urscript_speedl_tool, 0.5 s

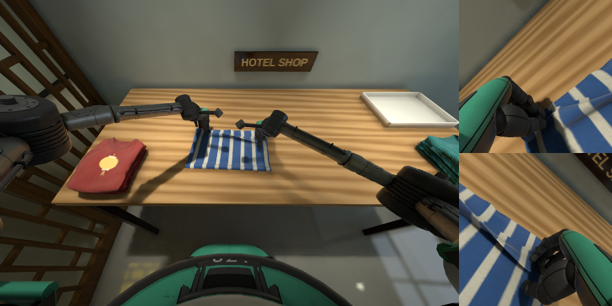R 126 506 445, 0 100 0, 7 0 100, 31, tips 15 24 124, 21 69 126, 4 70 125, -13 70 121, -28 72 109. L -110 499 517, 1 100 2, -13 2 -99, 0, tips 16 -37 126, 22 -50 125, 4 -51 126, -13 -47 121, -28 -49 109. Base. Head 0 48. Camera 1324, 0 80 60, 100 0 0

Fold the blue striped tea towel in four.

speedl(in_tool([0.001, 0.006, 0.007, 0.00, 0.00, 0.00]), a=5) # right
rq_move(153) # right
set_thumb([0.000, -0.010, 0.000]) # right
set_index([0.000, 0.011, -0.001]) # right
set_middle([0.000, 0.010, -0.002]) # right
set_ring([0.000, 0.009, 0.000]) # right
set_little([0.002, 0.010, 0.000]) # right
speedl(in_tool([0.000, 0.000, 0.000, 0.00, 0.00, 0.00]), a=5) # left
rq_move(255) # left
set_thumb([0.000, 0.000, 0.000]) # left
set_index([0.000, 0.000, 0.000]) # left
set_middle([0.000, 0.000, 0.000]) # left
set_ring([0.000, 0.000, 0.000]) # left
set_little([0.000, 0.000, 0.000]) # left
set_base([0.000, 0.000, 0.000])
set_head([0.00, 0.00])
